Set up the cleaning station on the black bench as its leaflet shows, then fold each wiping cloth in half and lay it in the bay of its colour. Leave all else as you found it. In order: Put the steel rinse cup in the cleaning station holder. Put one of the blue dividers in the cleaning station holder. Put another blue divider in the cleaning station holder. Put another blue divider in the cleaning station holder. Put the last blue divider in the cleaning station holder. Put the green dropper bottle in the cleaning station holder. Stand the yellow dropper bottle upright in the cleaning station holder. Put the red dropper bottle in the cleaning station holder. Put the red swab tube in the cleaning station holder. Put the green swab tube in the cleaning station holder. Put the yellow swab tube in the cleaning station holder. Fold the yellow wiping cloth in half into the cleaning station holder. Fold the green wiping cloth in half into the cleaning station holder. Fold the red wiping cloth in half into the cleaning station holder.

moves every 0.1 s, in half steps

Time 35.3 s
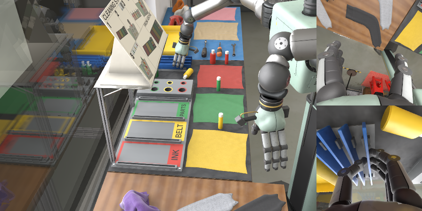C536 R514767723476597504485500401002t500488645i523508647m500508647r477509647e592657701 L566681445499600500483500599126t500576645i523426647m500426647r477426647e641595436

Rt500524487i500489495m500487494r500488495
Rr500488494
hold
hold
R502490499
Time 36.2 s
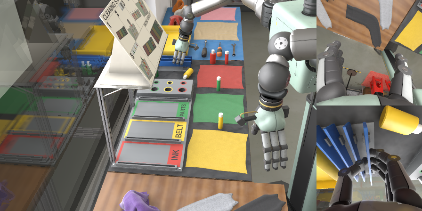C536 R514761723476597503485499401000t500490645i523507646m500508647r477508646e594657701 L566681445499600500483500599126t500576645i523426647m500426647r477426647e641595436

R502466499
R502474499
R500480500
hold
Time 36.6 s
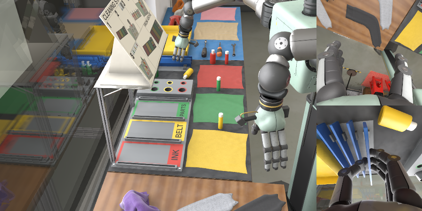C536 R514757723476597503485500401000t500490645i523507646m500508647r477508646e596656702 L567681445499600500483500599126t500576645i523426647m500426647r477426647e641595436

R502496499
hold
hold
R501478496
R502458492
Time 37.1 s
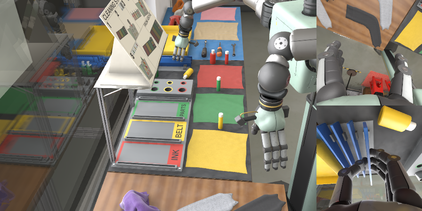C536 R514755723477597503485500401000t500490645i523507646m500508647r477508646e596656702 L566681445499600500483500599126t500576645i523426647m500426647r477426647e641595436

R500444481
R499442470
R496456453
R492474437
